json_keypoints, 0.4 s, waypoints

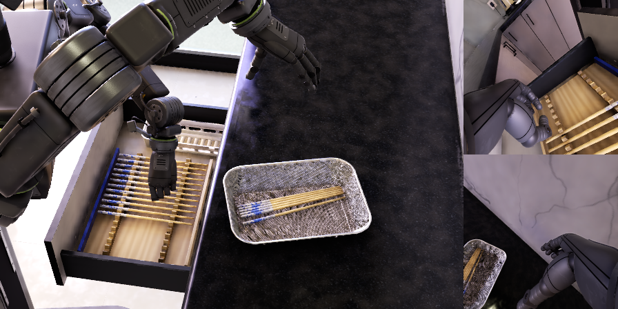R 509 -33 659, -1 0 -100, 98 -17 -1, 81, tips 13 -10 103, 18 89 104, 3 90 105, -11 90 102, -24 88 86. L 275 189 137, -1 8 -100, 11 99 8, 5, tips 14 -27 91, 15 -52 92, 6 -37 61, -8 -34 53, -18 -32 48. Base. Camera 371 -892 1362, 5 70 -71, 100 -6 1
{"right": {"points": [509.4, -33.5, 779.2, 459.1, -24.7, 659.5, 558.1, -42.3, 658.8], "thumb": [12.5, -10.4, 103.3], "index": [17.7, 89.0, 104.3], "middle": [3.3, 89.6, 105.3], "ring": [-10.5, 89.9, 102.2], "little": [-23.7, 87.8, 85.8]}, "left": {"points": [275.7, 178.9, 256.9, 276.2, 200.9, 138.3, 273.6, 176.4, 136.3], "thumb": [14.4, -26.9, 90.6], "index": [15.0, -51.8, 91.7], "middle": [5.6, -36.5, 61.3], "ring": [-8.4, -33.6, 53.5], "little": [-17.7, -31.9, 48.3]}, "base": [0.0, 0.0, 0.000]}

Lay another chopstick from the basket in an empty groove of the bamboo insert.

{"right": {"points": [509.3, -33.7, 779.2, 459.0, -24.8, 659.5, 558.1, -42.4, 658.9]}, "left": {"points": [384.6, 120.1, 374.6, 392.3, 144.9, 256.8, 394.4, 120.6, 254.4], "thumb": [14.4, -27.0, 90.7], "index": [15.0, -51.8, 91.6], "middle": [5.6, -37.1, 62.0], "ring": [-8.5, -33.6, 55.3], "little": [-17.5, -32.6, 49.4]}}
